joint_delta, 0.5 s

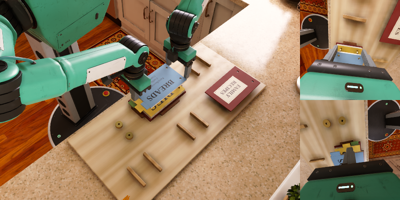R joints 111 27 -116 120 -81 69 6, 455 -79 1007, 1 -3 -100, -99 15 -1, 0. L joints 103 34 -108 116 -85 77 161, 498 115 1006, 1 2 -100, 99 -14 1, 78. Torso joints 672. Base. Camera 830 -474 1751, -36 46 -82, 79 62 0

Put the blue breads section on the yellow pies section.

R474495486497464476508500 L481490481496477469510499 B500500500
